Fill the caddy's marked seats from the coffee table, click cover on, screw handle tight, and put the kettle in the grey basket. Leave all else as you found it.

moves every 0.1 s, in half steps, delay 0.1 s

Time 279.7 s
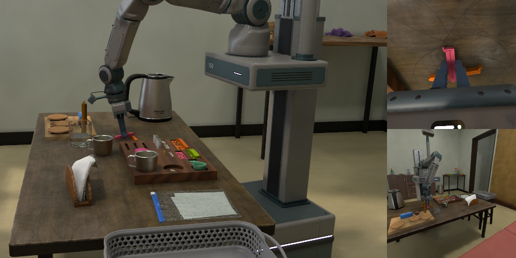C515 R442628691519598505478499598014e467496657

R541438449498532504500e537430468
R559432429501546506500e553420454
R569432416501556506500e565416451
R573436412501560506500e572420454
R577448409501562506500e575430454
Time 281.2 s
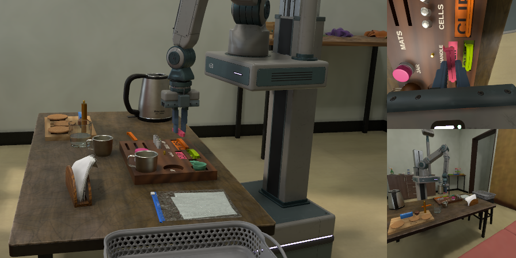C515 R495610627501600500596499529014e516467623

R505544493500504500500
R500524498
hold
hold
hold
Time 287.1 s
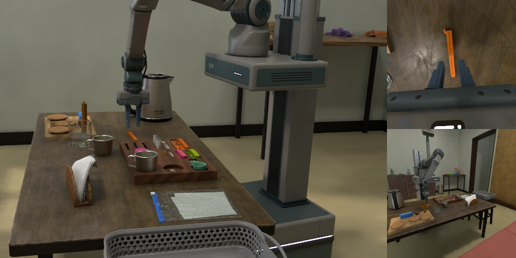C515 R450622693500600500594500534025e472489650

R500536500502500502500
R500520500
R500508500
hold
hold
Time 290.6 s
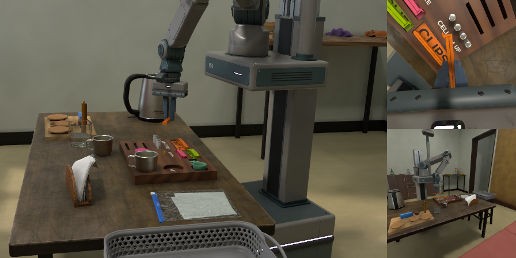C515 R486605659500600500400500508010e524480613

R529532473500436500500
R518556482500460500500
R507558491500482500500
R502544498500494500500
R500524502
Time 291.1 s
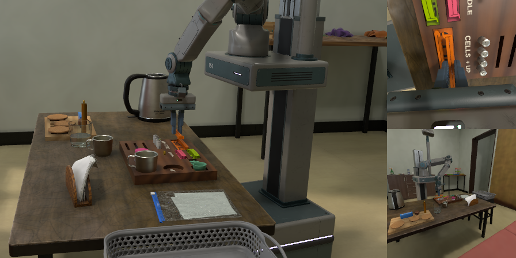C515 R490616654500600500403500474010e530493608

hold
hold
hold
R500510498
R500520498
R500524500e505530493
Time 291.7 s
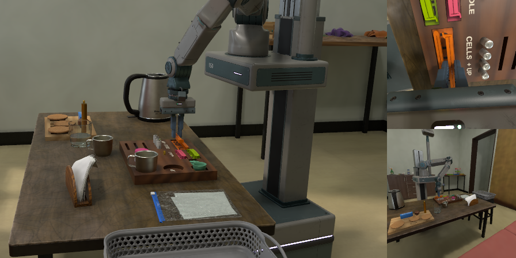C515 R490618654500600500403500474010e530495608

R500522502e513540493
R500518500e517536492
R500512500e515526494
R500506500e510516497
hold
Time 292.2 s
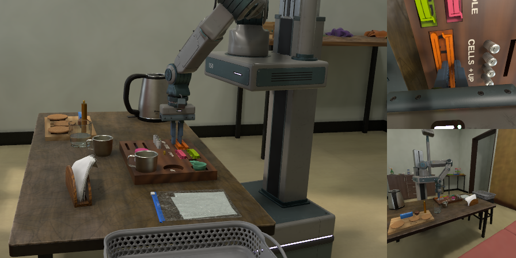C515 R490623654500600500403500474010e532503606

hold
hold
R500500500500500500504
hold
hold
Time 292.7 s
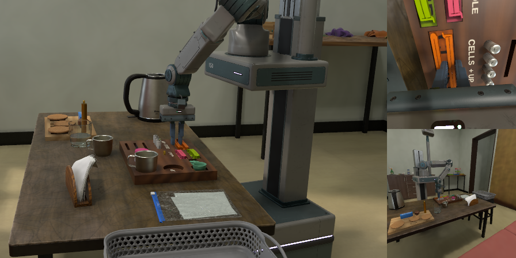C515 R490624654500600500403500474014e533504606

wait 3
R500478500
R500454500
R496432498500504500500
R486424498500512500500
R461434492500534500500
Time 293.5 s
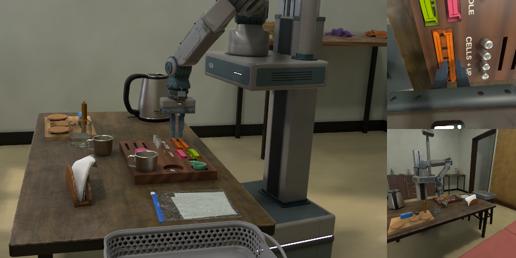C515 R490615654500600500403500475014e534496607

R434454487500556500540
R410476482500576498540e435466527
R397490479500590498540e432492523
R391498477500596500528e438510519
R391500477500596500500e443522514
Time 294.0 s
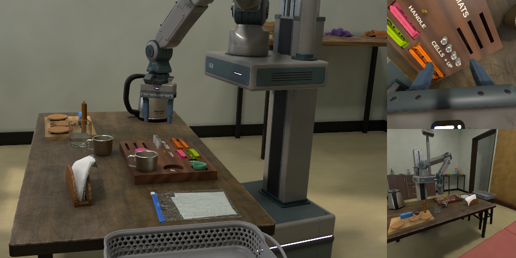C515 R472605650500600500404500529068e521483613

R391500477500596500500e447532512
R393500475500596500500e449540512
R395500477500594500500e451542513
R405500480500586500500e455546513
R428500486500564500500
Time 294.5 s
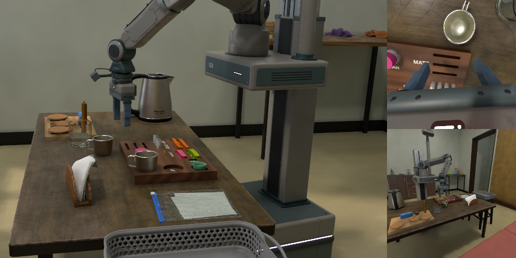C515 R440605644500600500468500595082e505494618

R457500489500542500500
R479498494498522502500
hold
R500500500
hold
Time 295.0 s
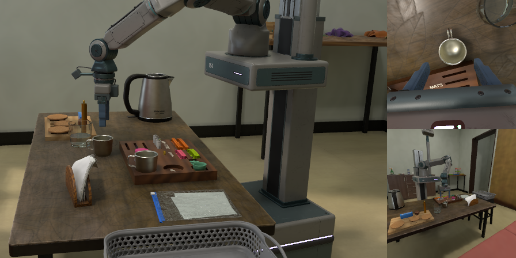C515 R432604642500600500494500600082e502496619

R500504502
R498516502
R494534503
R490558503e484546504
R492572503
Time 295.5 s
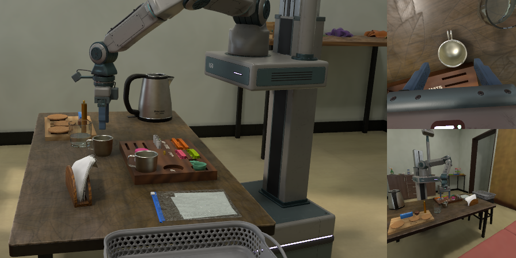C515 R431610643500600500494500600082e500502620

R496566502
R498546502500500500500
R500528500
R500516498
R500506500
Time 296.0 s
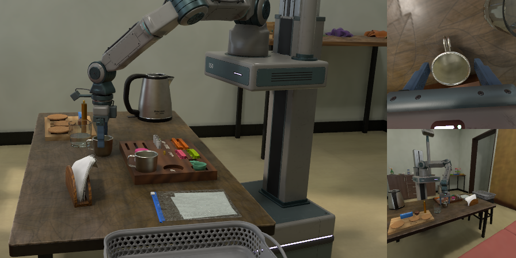C515 R430622643500600500494500600082e497509621

hold
hold
R500500500500500500475
hold
hold
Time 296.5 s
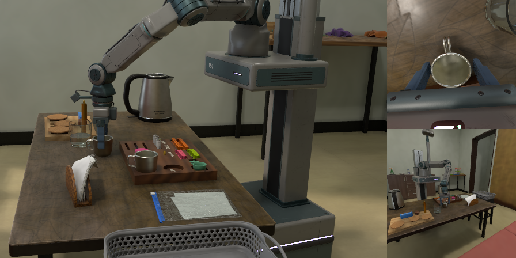C515 R430623643500600500494500600063e497510621

hold
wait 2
R500472500
R500440500e513464493
R500412498e523446489
R508404495500496500500e525436491
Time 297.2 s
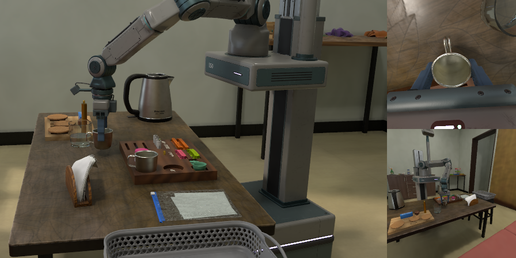C515 R430615643500600500494500600063e498506620

R526402481500488500500e541426488
R548410463500478500500e566426479
R576436440502464498500e584438473
R595462426502454498500e596450472
R606486416500450500500e602464473
